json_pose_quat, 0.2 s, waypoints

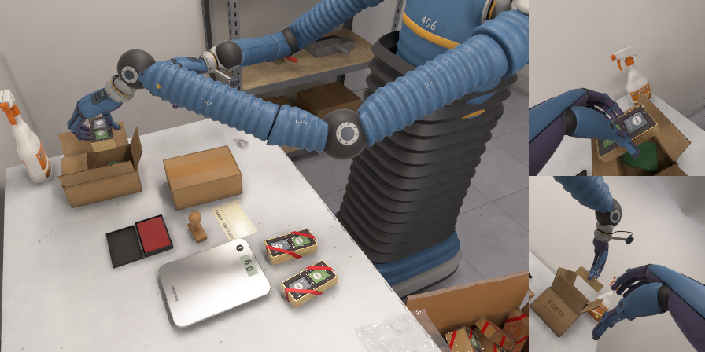R 807 -237 934, 75 15 -65, 63 12 76, 72, tips 15 -2 142, 23 85 142, 6 85 142, -11 86 137. L 997 -149 939, 7 -35 -94, -100 4 -8, 59, tips 15 -5 143, 23 -78 142, 6 -79 142, -11 -79 138. Camera 975 822 1555, -31 -68 -67, -91 41 0
{"right": {"position": [0.807, -0.237, 0.934], "rotation": [0.266, 0.578, 0.700, 0.326], "gripper": 0.072, "thumb": [0.015, -0.002, 0.142], "index": [0.023, 0.085, 0.142], "middle": [0.006, 0.085, 0.142], "ring": [-0.011, 0.086, 0.137]}, "left": {"position": [0.997, -0.149, 0.939], "rotation": [0.098, 0.678, -0.713, 0.151], "gripper": 0.059, "thumb": [0.015, -0.005, 0.143], "index": [0.023, -0.078, 0.142], "middle": [0.006, -0.079, 0.142], "ring": [-0.011, -0.079, 0.138]}}

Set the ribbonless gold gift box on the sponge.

{"right": {"position": [0.807, -0.236, 0.934], "ring": [-0.011, 0.085, 0.137]}, "left": {"position": [0.996, -0.149, 0.920], "rotation": [0.096, 0.676, -0.715, 0.150], "gripper": 0.043, "thumb": [0.015, -0.019, 0.145], "index": [0.023, -0.070, 0.141], "middle": [0.006, -0.076, 0.141], "ring": [-0.010, -0.076, 0.138]}}
